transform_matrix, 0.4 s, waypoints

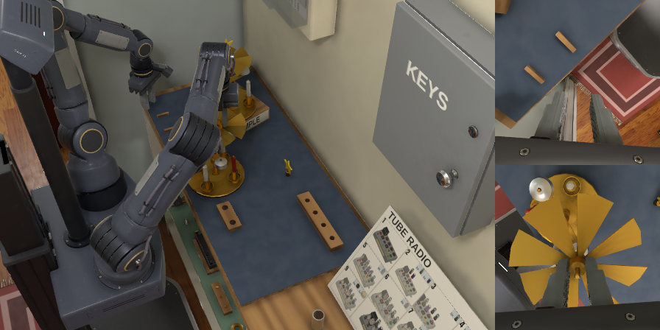R 423 63 265, -1 0 -100, 91 -43 -1, 17. L 295 381 137, -1 0 -100, -76 -65 0, 27. Base. Camera 34 -1103 1386, 26 64 -73, 92 -40 -3
right matrix: 0.425 0.905 -0.006 0.423 0.905 -0.425 0.003 0.063 0.000 -0.007 -1.000 0.265; gripper: 0.017
left matrix: 0.647 -0.762 -0.006 0.295 -0.762 -0.647 0.000 0.381 -0.004 0.005 -1.000 0.137; gripper: 0.027
base: 0.000 0.000 0.000

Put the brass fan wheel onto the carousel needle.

right matrix: 0.418 0.908 -0.010 0.408 0.908 -0.418 0.009 0.097 0.004 -0.013 -1.000 0.256; gripper: 0.009
left matrix: 0.647 -0.762 -0.006 0.295 -0.762 -0.647 -0.001 0.380 -0.003 0.005 -1.000 0.137
